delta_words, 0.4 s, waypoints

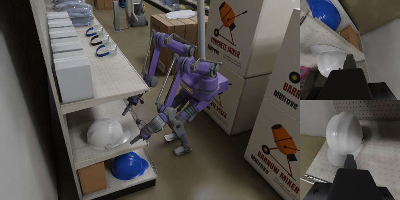R -178 1060 1394, -55 66 -51, -53 20 83, 0. L -97 1064 1106, -65 75 10, -14 0 -99, 0. Camera 1559, 1 56 83, 100 -2 0

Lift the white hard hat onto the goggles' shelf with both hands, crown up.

R left 116 down 17 away 14 tipnear 4 cw 8 tipleft 6 L left 87 down 28 away 10 tipaway 2 tipleft 14 open 1
